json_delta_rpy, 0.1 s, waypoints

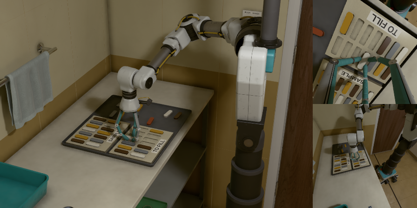R 513 -155 29, 0 0 -100, 13 99 0, 21, tips 0 -19 199, 13 9 198, -13 9 198. Base. Camera -88 1541 1188, 24 -84 -48, -96 -27 -1

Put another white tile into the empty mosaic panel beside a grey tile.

{"arm": {"position": {"x": -0.5, "y": -0.2, "z": -1.3}, "rotation": {"roll": -0.1, "pitch": 0.2, "yaw": -0.3}, "grip": 0.04, "thumb": {"thumb_x": 0.0, "thumb_y": 1.0, "thumb_z": 0.0}, "index": {"index_x": -1.0, "index_y": -1.0, "index_z": 0.0}, "middle": {"middle_x": 1.0, "middle_y": -1.0, "middle_z": 0.0}}, "base": {"forward": 0.0, "left": 0.4, "turn_left": 0.0}}
